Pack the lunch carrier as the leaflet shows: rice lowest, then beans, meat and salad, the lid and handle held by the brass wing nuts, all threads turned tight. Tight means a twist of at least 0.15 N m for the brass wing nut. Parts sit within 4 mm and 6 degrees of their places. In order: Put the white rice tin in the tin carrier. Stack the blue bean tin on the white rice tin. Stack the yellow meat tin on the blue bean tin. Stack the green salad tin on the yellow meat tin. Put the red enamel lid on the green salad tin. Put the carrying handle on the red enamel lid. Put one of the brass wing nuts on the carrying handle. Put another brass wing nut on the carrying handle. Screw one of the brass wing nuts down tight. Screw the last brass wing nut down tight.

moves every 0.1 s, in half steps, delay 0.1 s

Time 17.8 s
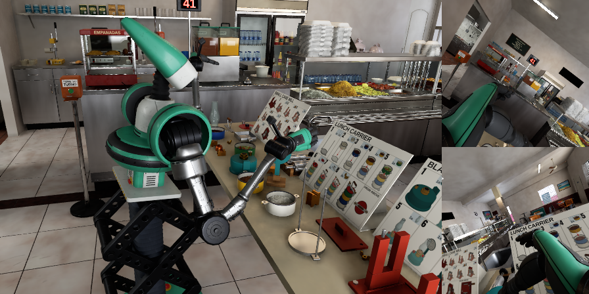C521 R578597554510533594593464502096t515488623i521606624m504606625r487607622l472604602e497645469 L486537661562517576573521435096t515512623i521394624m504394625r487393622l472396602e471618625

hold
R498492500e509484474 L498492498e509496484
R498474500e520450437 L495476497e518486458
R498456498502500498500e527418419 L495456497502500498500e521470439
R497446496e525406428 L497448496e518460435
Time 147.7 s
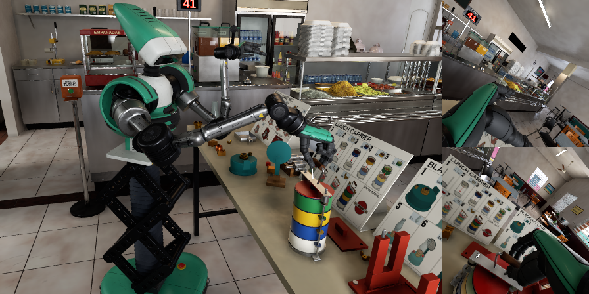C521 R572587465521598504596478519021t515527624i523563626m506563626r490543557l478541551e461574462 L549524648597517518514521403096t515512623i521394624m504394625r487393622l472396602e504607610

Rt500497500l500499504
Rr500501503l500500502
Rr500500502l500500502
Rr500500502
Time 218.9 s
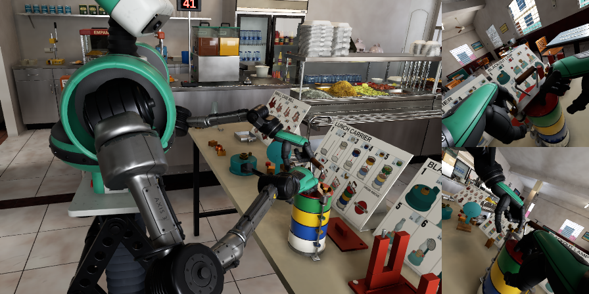C521 R558609460523584550561448560029t515516624i516577625m506544574r490540566l479539560e489587350 L565599482522593471408530526031t515484625i514419626m506456574r490460566l478461560e463582546

L479502496
Ri500487498 L478500504i501504499
L482500512i501505500
L485500517i501505500
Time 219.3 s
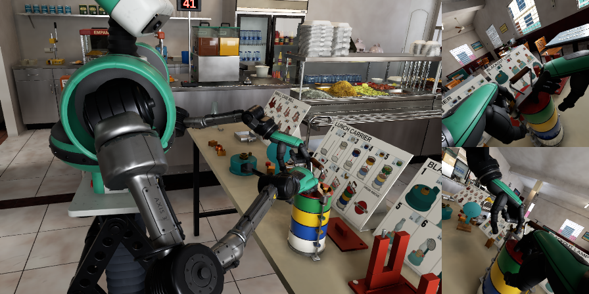C521 R558609460523584550561448560029t515516624i516577625m506544574r490540566l479539560e489587350 L561599480522593471408530527032t515484625i515419625m506456574r490460566l478461560e460583547

L492500520i501505500
L496500523i500505500
L505502527
L512502528
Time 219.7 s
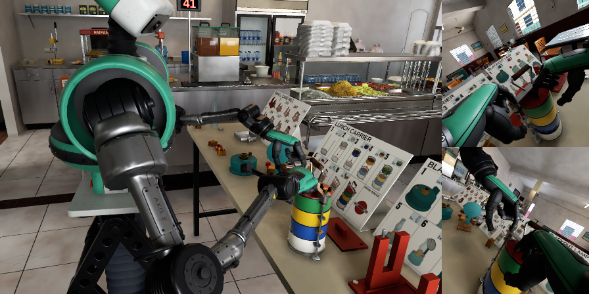C521 R557609460523584550561448560030t515516624i515578625m506544574r490540566l479539560e489587350 L558599483522593470409530527030t515484625i517422625m506456574r490460566l478461560e457581550

L519504527
Ri501486499 L524504518i498500500
L528504507i498498500
L528504499i498497500
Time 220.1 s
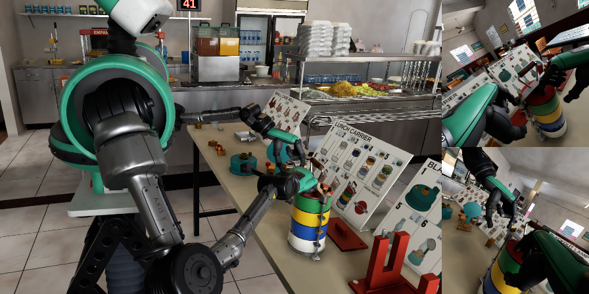C521 R557609460523584550561448560030t515516624i515578625m506544574r490540566l479539560e489587350 L561599488523593471409531527028t515484625i516427625m506456574r490460566l478461560e457579551

L525502491i498496500
L522502488i499495500
L514500489i499495500
L507498495i500495501
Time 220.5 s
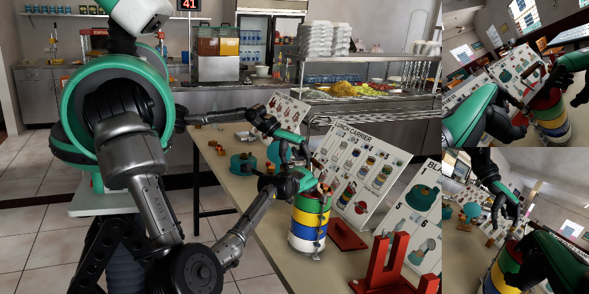C521 R557609460523584550561448560029t515516624i515578626m506544574r490540566l479539560e489587350 L565599487522593471409530527028t515484625i514426625m506456574r490460566l478461560e461581549

L502482500i500495501
Ri501487498 L500468502500496502500t500497500i501501501
L507464497505480513500t500491500i501510500
L514470487507458525500t500487500i501514500
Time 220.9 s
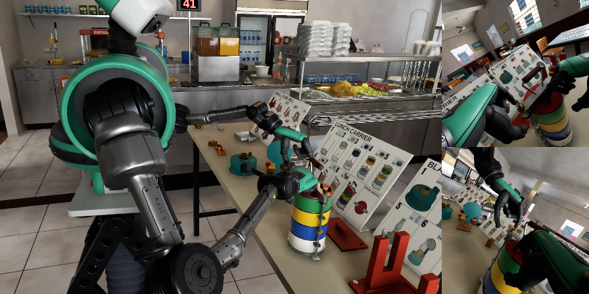C521 R557609460523584550561448560029t515516624i515577626m506544574r490540566l479539560e489587350 L565596486522593471408530526030t515484625i514421626m506456574r490460566l478461560e462580549

L521476480509440535500t500488500i501514500
L522482477510428539500t500496500i500508500
Ri502487498 L519488482500422533500t500496500
L510494490491418518500t500497499i500505498m500500499r500500499e551502439
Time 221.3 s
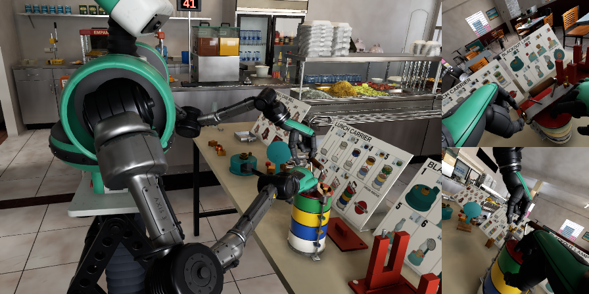C521 R557609460523584550561448560029t515516624i515578625m506544574r490540566l479539560e489587350 L568591483510598481401508490009t515471625i515437626m506456574r490460566l478461560e477581538

L502500500485422507500t500493498i501508497m500500497r500500497l501500497
L498500502484430499500t500499500i500499500m499500500r500501500l501500500
Ri500487498 L498502502487446498500m500500501r500500501
L500502500491462498500t500502501i499495501
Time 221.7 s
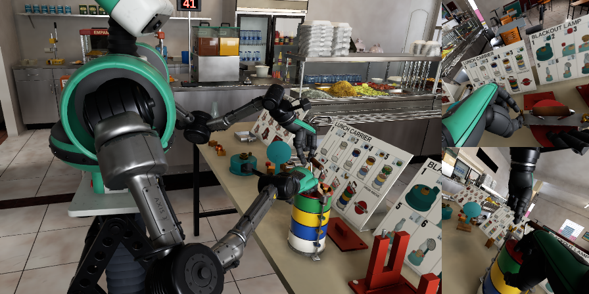C521 R558609460523584550561448560029t515516624i516578625m506544574r490540566l479539560e489587350 L569590482514596476420497440002t515466623i516443624m506456573r490460564l479461558e484583527

L502504500496480499500
L502502500498494500500
hold
L502500502
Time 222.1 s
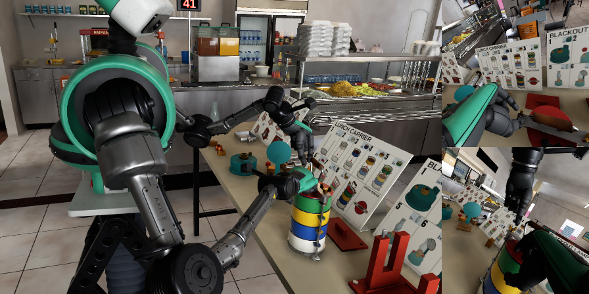C521 R557609460523584550561448560030t515516624i515578625m506544574r490540566l479539560e489587350 L569590482520595475432495427006t515468624i515438625m506456574r490460566l479461559e485584524

hold
hold
L500510502498490498500
Ri501487499 L499520504495480497500
L499524504495480497500
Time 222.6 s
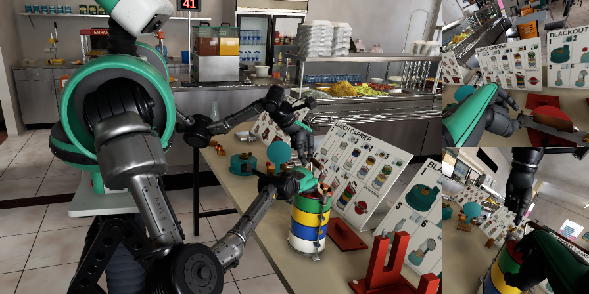C521 R557609460523584550561448560029t515516624i515578625m506544574r490540566l479539560e489587350 L569590482520595475433495426006t515468624i515438625m507456574r490460566l479461559e484585524

L500524502498486498500
L502522500
L502520500500504502500t500496500i500501500
L504512501507534505500t500494500i500504501
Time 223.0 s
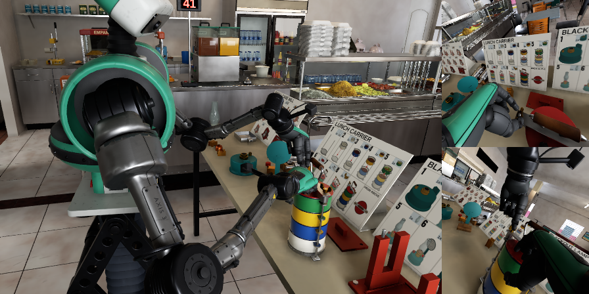C521 R557609460523584550561448560030t515516624i515578626m506544574r490540566l479539560e489587350 L568595483524594475441494419006t515468624i515438625m507456574r490460566l479461559e482587522

L508506500516566509500t500494500e497478547
L508500500522586508500t500499500i500501500
L508500500523590506500t500494498i501505498m500500499r500500499l500500499
L506500499522590498500t500489496i502509496m500500497r500500497l500500497
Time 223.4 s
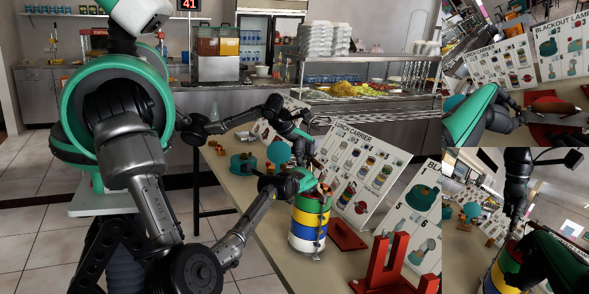C521 R557609460523584550561448560030t515516624i515578626m506544574r490540566l479539560e489587350 L569597482511597478415497447003t516466625i515440626m506456574r490460566l479461559e482584530

L504500499519590490500i502510496
L502500500511590484500m500500497r500500497
L500500502506590480500t498490497m500500497r500500497l501499498
Ri501486498 L500500502500590478500m500500497l501499498
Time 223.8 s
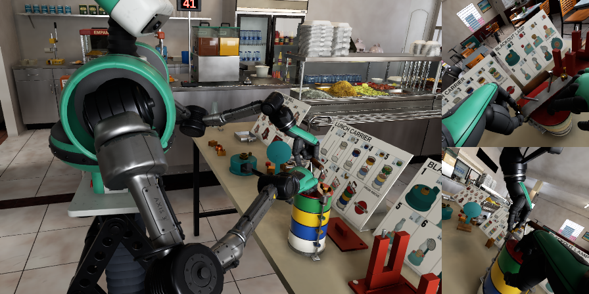C521 R557609460523584550561448560030t515516624i515578626m506544574r490540566l479539560e489587350 L569597482505599488400506507002t517465624i516440625m507456571r490460563l479461557e479579539

L500500502495592476500t498491497m500500497r500500497l501499498
L500502502496592478500m500500497r500500497l500500498
L502502502500592480500
Ri501487498 L500500500505592475500t498494498m500500497r500499497l500500498
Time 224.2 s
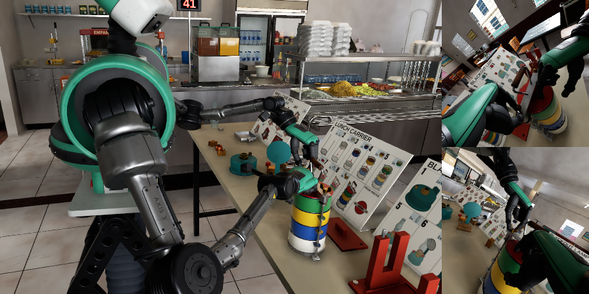C521 R557609460523584550561448560029t515516624i515577625m506544574r490540566l479539560e489587350 L569597483511598484426519564000t516463624i516439625m507456568r490460560l479460554e475575545

L500500498508594468500
L498502498510594468500t497496499i501509497m500500497l500499498
L498500500510592469500t498498499i501506498r499498499l500499499
L498500500510590469500m500500501r499499501l500499501
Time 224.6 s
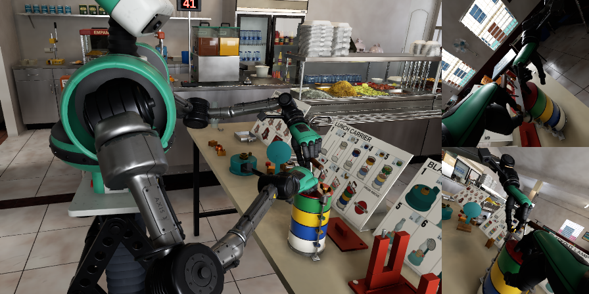C521 R557609460523584550561448560029t515516624i515577625m506544574r490540566l479539560e489587350 L569597483519596481484522596001t516463624i515439625m507456565r490459557l479459552e482573542

L498500500510588469500t497496499i501507498l500500501
Ri501488498 L496500503508586468500t497495499i501508498r500500501
L497502505506584466500t496493498i501508498m499500500
Ri501489499 L497502507504582467500t497492497i502509497m500499499r500499499l500500499
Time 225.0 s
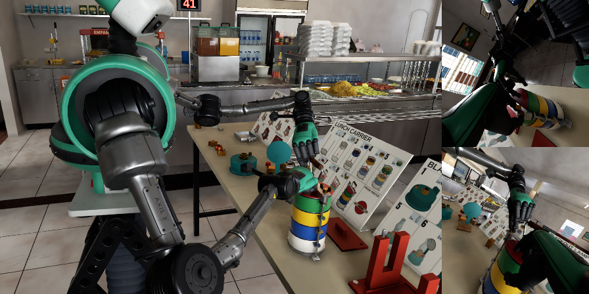C521 R557609460523584550561448560029t515516624i515577625m506544574r490540566l479539560e489587350 L569597482527593473546512588002t517465624i516440625m507456565r490458558l478459553e492568535

Ri500488499 L498502509502576469500t496490497i502510497m500499498
Ri500488499 L499502506501550482500r500499498
hold
L501502504502504498500m500500499
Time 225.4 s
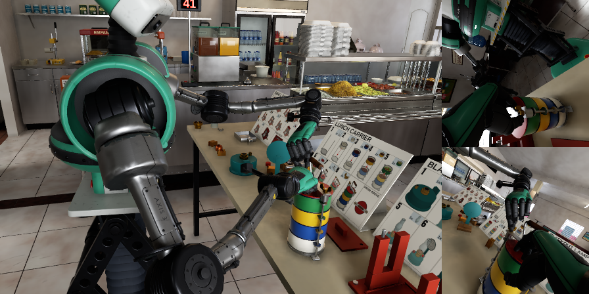C521 R557609460522584550561448560030t515516624i516578625m506544574r490540566l479539560e489587350 L568597482529587461583497555002t516465624i516441625m507455564r490457557l478459552e498563529

hold
hold
L502500502502482508500t498493498i501506498
L502496502500468512500t499498499i500502499
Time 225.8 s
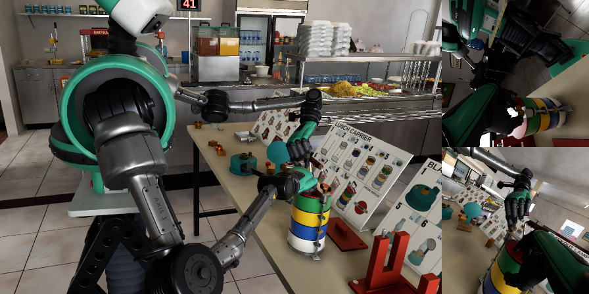C521 R557609460523584550561448560030t515516624i515578625m506544574r490540566l479539560e489587349 L568597483529587460584496554002t516465624i516441625m507455563r490457556l478459551e498563529

L502478502500466512500t500501500i500499500e488500521
L502462502500472510500t501502500i500498500
L502466502501462514500
Ri500488499 L502482502498446523500t500503500m500500502r500501502l501501502
